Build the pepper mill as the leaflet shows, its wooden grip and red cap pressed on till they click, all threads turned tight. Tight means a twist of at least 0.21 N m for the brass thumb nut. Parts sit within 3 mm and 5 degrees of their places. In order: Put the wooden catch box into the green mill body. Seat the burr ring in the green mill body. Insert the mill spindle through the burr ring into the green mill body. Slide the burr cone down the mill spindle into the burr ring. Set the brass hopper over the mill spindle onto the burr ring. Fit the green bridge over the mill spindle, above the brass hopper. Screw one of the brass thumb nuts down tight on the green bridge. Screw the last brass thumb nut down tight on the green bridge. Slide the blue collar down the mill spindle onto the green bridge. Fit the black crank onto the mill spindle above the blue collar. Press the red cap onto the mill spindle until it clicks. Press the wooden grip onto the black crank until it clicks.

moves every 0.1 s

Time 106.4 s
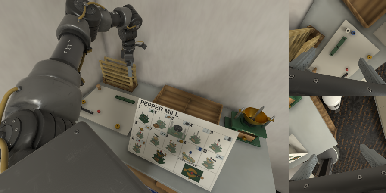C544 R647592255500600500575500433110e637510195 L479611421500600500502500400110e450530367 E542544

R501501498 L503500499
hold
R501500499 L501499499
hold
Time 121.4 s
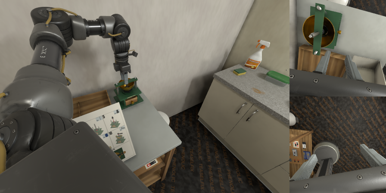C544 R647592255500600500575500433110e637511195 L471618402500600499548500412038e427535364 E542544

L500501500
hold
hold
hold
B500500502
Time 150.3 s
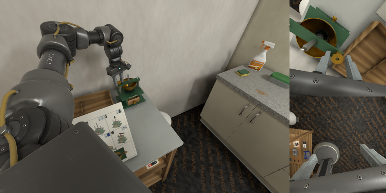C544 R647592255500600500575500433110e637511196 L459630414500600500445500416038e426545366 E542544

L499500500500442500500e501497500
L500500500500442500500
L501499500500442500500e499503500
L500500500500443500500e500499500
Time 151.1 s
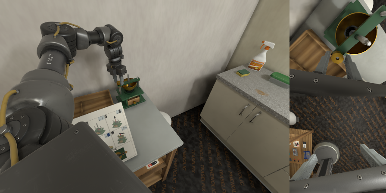C544 R647592255500600500575500433110e637511195 L459631414500600500587500451038e426545366 E542544

L500500500500442500500e500500500
L500500500500446500483
L500499500500467500500
L499500499500488500500
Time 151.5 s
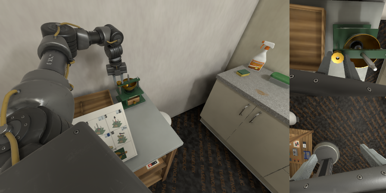C544 R647592255500600500575500433110e637511196 L459630414500600500595500531029e426546366 E542544

hold
hold
hold
L500500500500524500500e502494500
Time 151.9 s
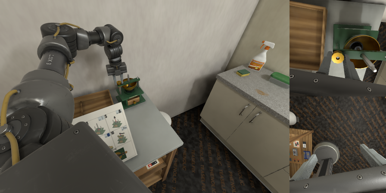C544 R647592255500600500575500433110e637511195 L459630414500600500596500529029e426546366 E542544

L500500500500549500500
L501500500500558500500
L501500500500557500500
L501500500500558500500
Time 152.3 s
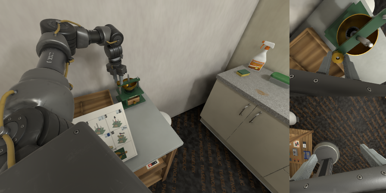C544 R647592255500600500575500433110e637511195 L459630414500600500584500446029e427543366 E542544

L501500500500559500500e503492500
L501500499500559500500
L501500499500559500500
L501500499500558500500
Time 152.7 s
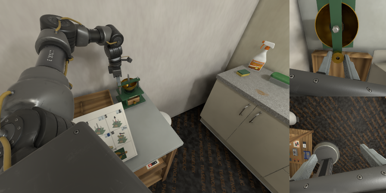C544 R647592255500600500575500433110e637511195 L459630414500600500513500401029e427541365 E542544

L501500499500558500500e499502500
L501500499500559500500
L501500499500559500500e499503500
L501500499500559500500
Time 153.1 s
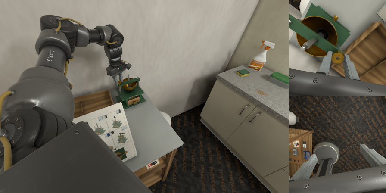C544 R647592255500600500575500433110e637511195 L459630414500600500431500427029e427541365 E542544

L501500498500557500500
L501500498500558500500e500499500
L501500498500559500500e500504501
L501500498499558500500
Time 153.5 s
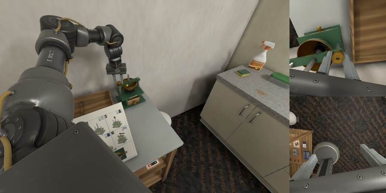C544 R647592255500600500575500433110e637511195 L459631414500600500400500506029e427541365 E542544

L501500498500558500500
L501500498500559500500e500501500
L501500498500559500500
L500500498500558500500e499502500
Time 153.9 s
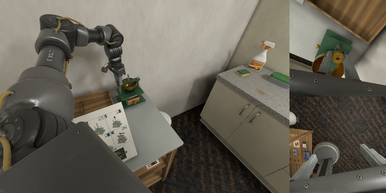C544 R647592255500600500575500433110e637511195 L459630414500600500441500581029e427540365 E542544

L500500499500558500500
L500500499500558501500e502502501
L500500499500558501500
L500500499500558500500
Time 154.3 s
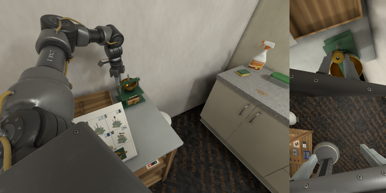C544 R647592255500600500575500433110e637511195 L459630414500600500524500597029e428541365 E542544

L500500499500554500510
L500500499500534500509
hold
L500500500500502500500
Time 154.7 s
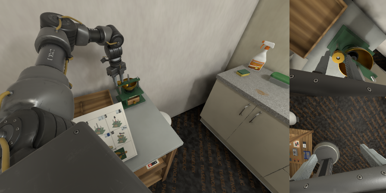C544 R647592255500600500575500433110e637511196 L459631414500600500561500579038e428539365 E542544

hold
hold
hold
L500499500500475500500
L500499500500450500500
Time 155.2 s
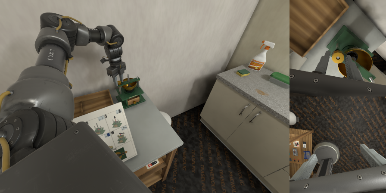C544 R647592255500600500575500433110e637511195 L459630414500600500549500587038e428540365 E542544

L500500500500442500500
L500500500500442500500
L499500500500441500500
L500500500500442500500e498505500
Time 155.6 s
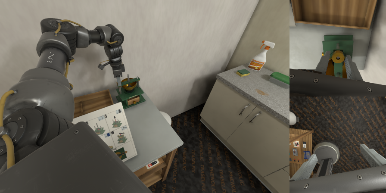C544 R647592255500600500575500433110e637511195 L459630414500600500464500593038e427543366 E542544

L500500500500442500500
L501500499500441500500
L500500499500441500500e499504500
L500500500500441500500e501497500
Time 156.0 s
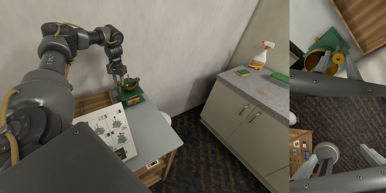C544 R647592255500600500575500433110e637511195 L459631414500600500405500531038e426546366 E542544

L500500500500441500500
L500500500500441500500e500501500
L500500500500442500500e500500500
L500499500500441500500
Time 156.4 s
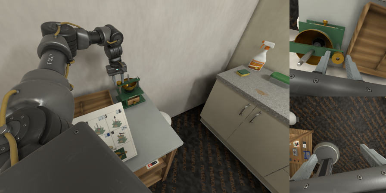C544 R647592255500600500575500433110e637511195 L459631414500600500416500446038e426545366 E542544

L500500500500441500500e500500500
L500500500500441500500
L500499500500441500500e501497500
L499500499500441500500
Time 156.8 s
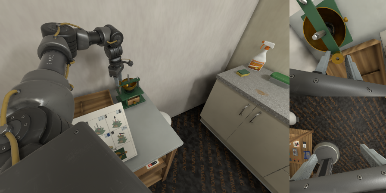C544 R647592255500600500575500433110e637511195 L459631414500600500489500401038e426545366 E542544

L500499500500442500500e500501500
L500500499500441500500e501498500
L501500500500441500500
L500500500500441500500e500500500
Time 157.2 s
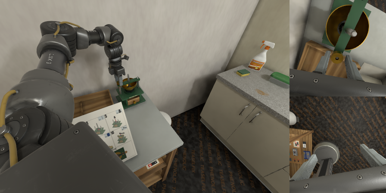C544 R647592255500600500575500433110e637511195 L459630414500600500569500428038e426545366 E542544

L499500500500441500500
L500500500500441500500e500500500
L500500499500441499500
L501499500500445499483
